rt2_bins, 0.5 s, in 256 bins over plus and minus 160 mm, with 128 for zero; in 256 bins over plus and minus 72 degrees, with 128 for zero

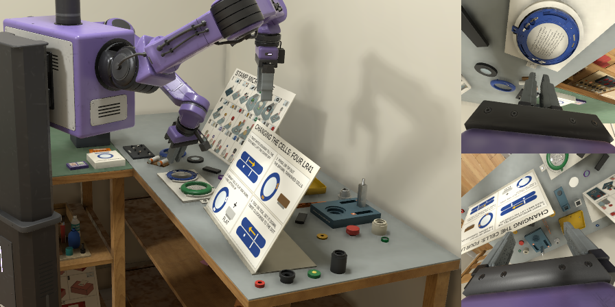R 432 -323 337, 0 0 -100, 68 73 0, 94. L 439 37 59, 7 49 -87, -99 14 0, 12. Base. Camera -912 -1469 742, 69 65 -31, 69 -72 4

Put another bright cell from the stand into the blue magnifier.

0 128 128 128 128 128 128 0 147 215 132 128 128 128 222 128 128 128
